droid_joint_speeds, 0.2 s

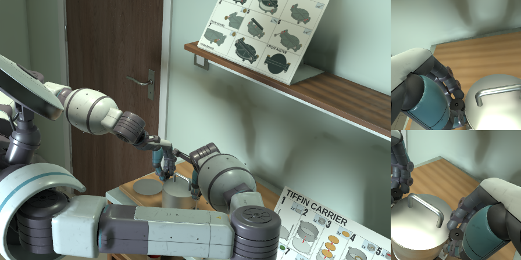R joints 116 46 -98 114 65 -49 60, 701 -22 992, -10 23 -97, 93 38 0, 17, tips 19 41 152, 34 77 155, 10 80 154. L joints 108 53 -89 126 45 -81 105, 679 132 991, 10 -24 -97, -92 -39 0, 17, tips 22 -39 153, 33 -78 154, 9 -75 154. Torso joints 456. Base. Camera -379 -1217 2075, 58 66 -47, 77 -63 7

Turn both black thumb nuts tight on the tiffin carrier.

[-0.01, 0.00, 0.00, 0.00, -0.01, 0.00, 0.00, 0.98, 0.000, 0.009, -0.006, 0.000, 0.000, 0.000, 0.000, 0.000, 0.000, 0.06, 0.10, -0.09, -0.03, 0.07, 0.36, -0.37, 0.98, 0.000, 0.000, 0.000, 0.000, 0.000, 0.000, 0.000, 0.000, 0.000, 0.004, 0.000, 0.000, 0.00]
